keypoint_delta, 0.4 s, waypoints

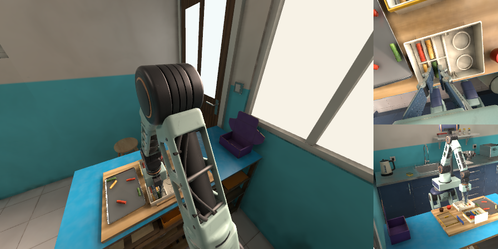R -144 634 369, 0 100 -1, 88 0 48, 14. Base. Camera 687, 0 51 86, 100 0 0

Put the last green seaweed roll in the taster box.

R501489499494501499502501504 B500500500
